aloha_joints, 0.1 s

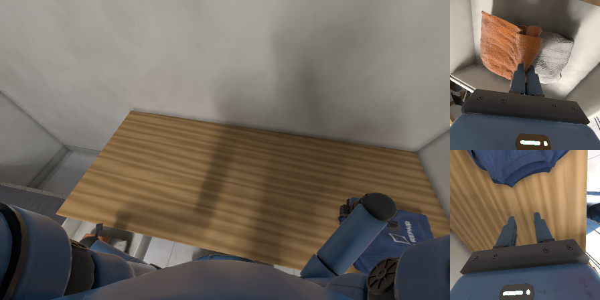R joints 43 -7 125 -1 -106 -116, 320 -446 994, 13 -15 -98, -94 28 -17, 38. L joints 72 -6 81 -7 -56 110, 172 576 770, 1 35 -94, -2 -94 -35, 9. Torso joints 796. Base. Head 3 54. Camera 103 4 1712, 58 3 -81, 5 -100 0
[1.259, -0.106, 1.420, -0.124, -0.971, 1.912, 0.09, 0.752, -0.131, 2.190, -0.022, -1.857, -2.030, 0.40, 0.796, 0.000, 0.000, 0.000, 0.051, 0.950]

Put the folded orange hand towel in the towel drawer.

[1.252, -0.116, 1.417, -0.133, -0.950, 1.926, 0.05, 0.752, -0.131, 2.190, -0.021, -1.857, -2.030, 0.40, 0.796, 0.000, 0.000, 0.000, 0.050, 0.950]
